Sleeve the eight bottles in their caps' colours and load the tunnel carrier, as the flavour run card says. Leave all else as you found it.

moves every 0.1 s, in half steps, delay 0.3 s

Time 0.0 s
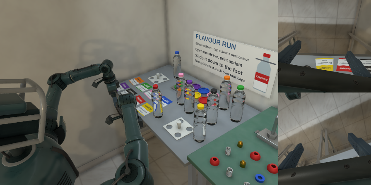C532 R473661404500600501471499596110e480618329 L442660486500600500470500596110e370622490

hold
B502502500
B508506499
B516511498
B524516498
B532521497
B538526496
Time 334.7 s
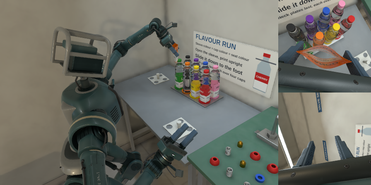C532 R531632386572436525561577521050e454642311 L545621546557582489482500402098e453615570

hold
L500500500
hold
L502500500502500500500
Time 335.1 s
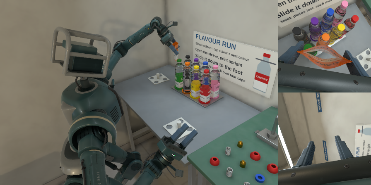C532 R531632386572436525561577521050e454642311 L545621550556582487478500402098e453615570

L507504494506500501500
L515506486510500500500
L528512480518500498500
L537516474526500498500
L544518468532500497500
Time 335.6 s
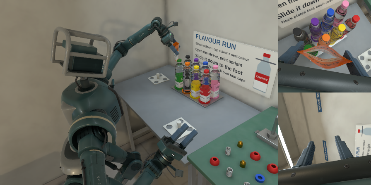C532 R531632386572436525561577521050e454642311 L547621549556582491478504403098e454615569

L544516468532498495500
L541516471528498496500
L536516476524500497500e529484475
L524516489516500499500
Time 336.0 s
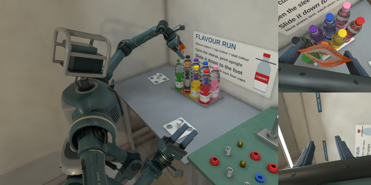C532 R531632386573436525561577521050e454642311 L555625544557582507478523405098e460613566

L512516497
L505518503
L502518508496500501494
L502514510488500503500
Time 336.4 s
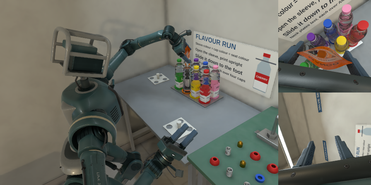C532 R531632386572436525561577521050e454642311 L562629540558579519479537410098e467610561

L502514510480500504500
L503514512473500506500
L503512514469500507500
L503512512469500509500
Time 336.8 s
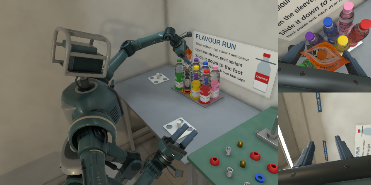C532 R531632386572436525561577521050e454642311 L562632541557581513479529407092e466613562

L502512510471500508500
L502518508478500505500
L501524506488500503494
L500528502494500501500
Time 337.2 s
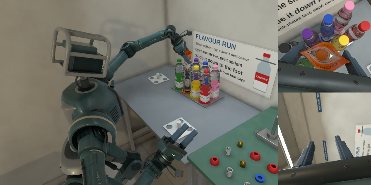C532 R531632386573436525561577521050e454642311 L563635544552585494478506403092e467616563

L500532500498500502490
L500534500501500504500
L500536500502500508490
L498536500505500515500
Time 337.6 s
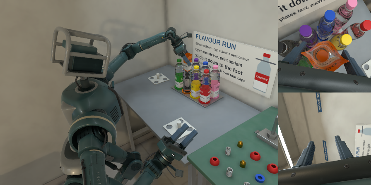C532 R531632386572436525561577521050e454642311 L563641545551585488478500402082e466619564

L496538501507500521500
L496538501505500523500
L496538501505500523496
L498536500507500521500
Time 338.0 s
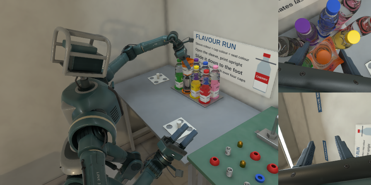C532 R531632386572436525561577521050e454642311 L563649545541591491478500402072e469620562

L498532500506500517500
L498524500503500512500
L498514500501500506522
L500506500
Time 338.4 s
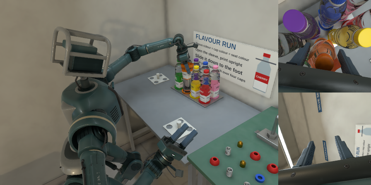C532 R531632386573436525561577521050e454642311 L562657545526596494478500403068e475620557

L500502500
hold
hold
hold
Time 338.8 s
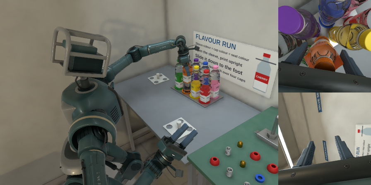C532 R531632386572436525561577521050e454642311 L562659545524597495478500403089e476621556

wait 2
L500490500
L500476500
L500456500
L500440498
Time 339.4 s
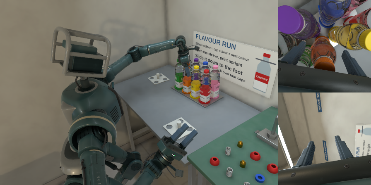C532 R531632386572436525561577521050e454642311 L562658545524597495478500403090e476620556

L498426492500498500500
L495420485500498500476
L487426470500496498500
L481436451501492494500
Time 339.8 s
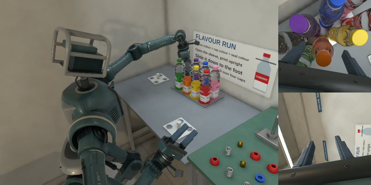C532 R531632386572436525561577521050e454642311 L562646545524597495478500402090e478615553

L475454432500490492500e483474506
L468472419500488492500
L467496411500488492500
L466518409500488490500
